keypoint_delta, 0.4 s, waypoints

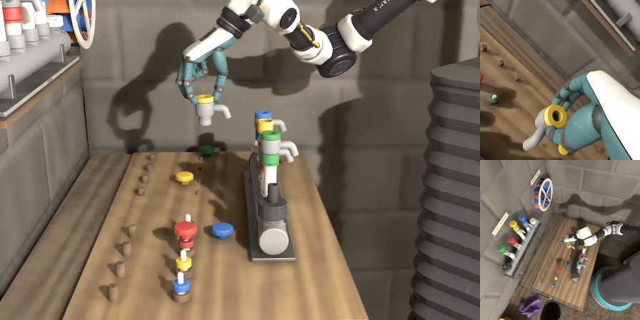R -73 283 1197, 0 100 0, -98 0 -20, 27, tips 15 25 124, 24 67 126, 6 67 125, -10 43 56, -22 42 51. Base. Camera 552, 0 33 94, 100 0 0

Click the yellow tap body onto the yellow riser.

R508495503485501496513501501t502524493i498486496m500489496r500499500l500500500 B480519423
